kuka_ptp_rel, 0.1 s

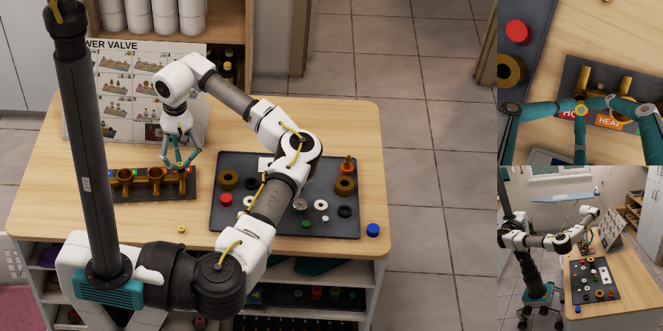R joints 94 19 -82 82 -91 99 153, 549 33 83, 0 0 -100, 0 100 0, 13, tips 0 -11 199, 11 7 200, -12 7 200. Torso joints 301. Base. Camera -690 -415 1495, 66 14 -74, 21 -98 1

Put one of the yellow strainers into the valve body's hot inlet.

PTP_REL {A1 -0.18, A2 0.17, A3 -0.08, A4 0.15, A5 -0.13, A6 -0.16, A7 -0.04}
GRIP(0.1)
